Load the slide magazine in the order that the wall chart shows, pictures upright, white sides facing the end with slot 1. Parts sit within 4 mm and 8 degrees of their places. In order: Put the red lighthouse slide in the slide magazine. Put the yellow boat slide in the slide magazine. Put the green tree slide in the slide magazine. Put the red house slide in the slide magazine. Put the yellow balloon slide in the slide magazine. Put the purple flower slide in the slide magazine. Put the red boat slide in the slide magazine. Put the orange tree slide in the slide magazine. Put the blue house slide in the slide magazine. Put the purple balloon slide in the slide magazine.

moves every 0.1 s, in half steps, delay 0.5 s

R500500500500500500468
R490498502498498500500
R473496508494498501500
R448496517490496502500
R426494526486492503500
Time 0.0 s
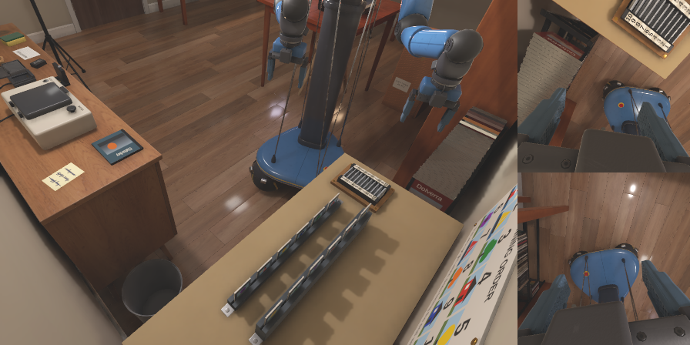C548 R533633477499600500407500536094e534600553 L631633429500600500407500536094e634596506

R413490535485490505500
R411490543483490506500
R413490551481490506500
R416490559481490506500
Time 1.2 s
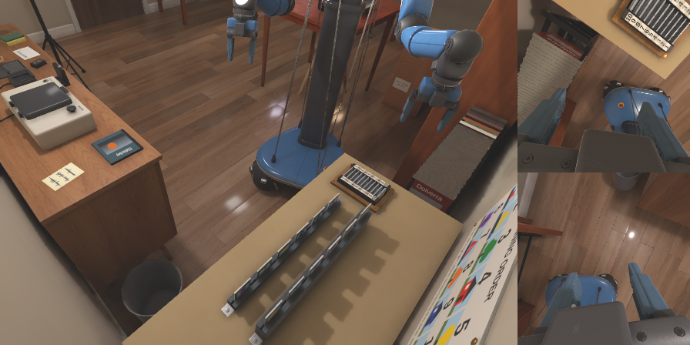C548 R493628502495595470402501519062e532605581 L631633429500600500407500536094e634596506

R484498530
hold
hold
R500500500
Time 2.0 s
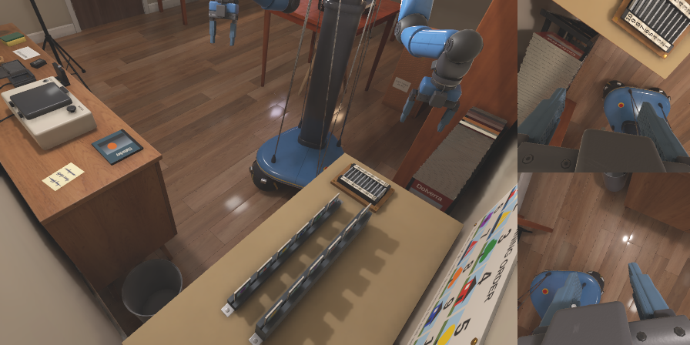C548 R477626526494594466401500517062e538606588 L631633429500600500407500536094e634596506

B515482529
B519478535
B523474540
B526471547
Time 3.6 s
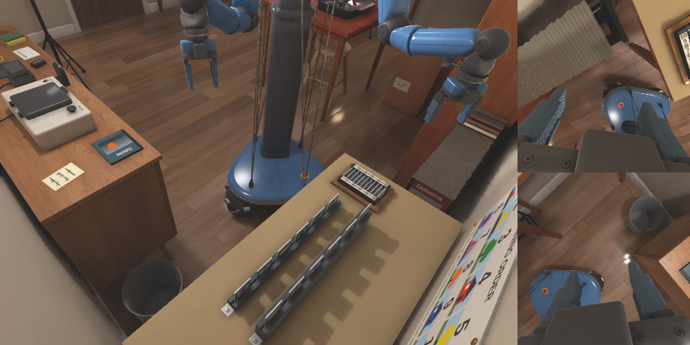C548 R470626448511594467405500469062e497606536 L651633435500600500401500488094e619596504

B539459569
B537461566
B535463563
B532465558
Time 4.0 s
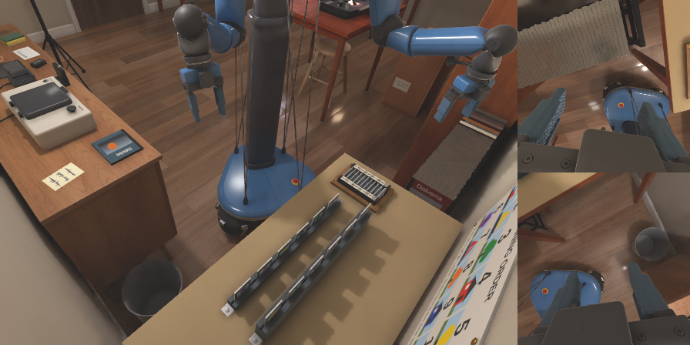C548 R482626408519594471416500446062e485606496 L660633441500600500407500463094e611596500

B529468553
B526471547
B523474542
B519478536
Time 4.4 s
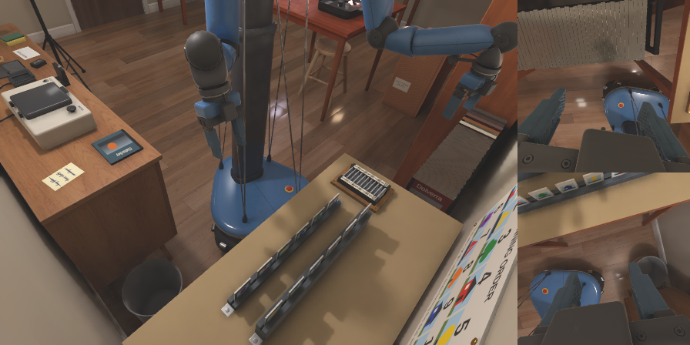C548 R496627382523594475427500431062e483606473 L666633447500600500415500447094e607596497

B516482530
B512486523
B508490516
B504495508
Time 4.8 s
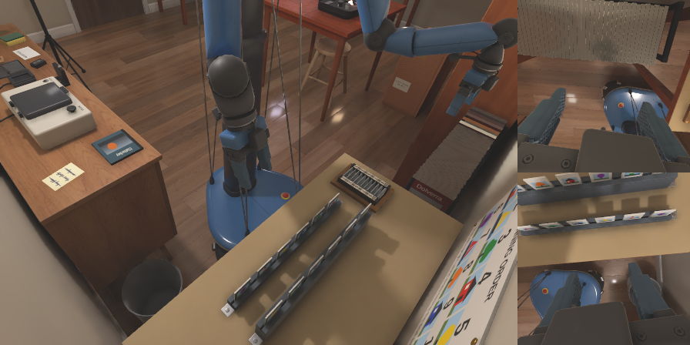C548 R514627360527594480440500420062e486606444 L670633454500600500426500433094e603596492

hold
hold
hold
hold
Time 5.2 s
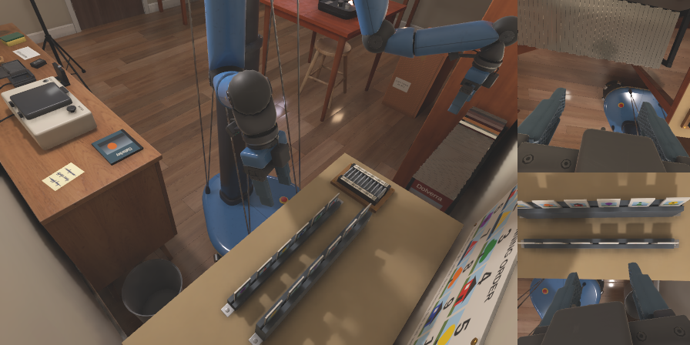C548 R523627352529594482446500416062e489606433 L672633457500600500431500428094e602596490

hold
hold
R498514488503502504500
R495532477506506509500
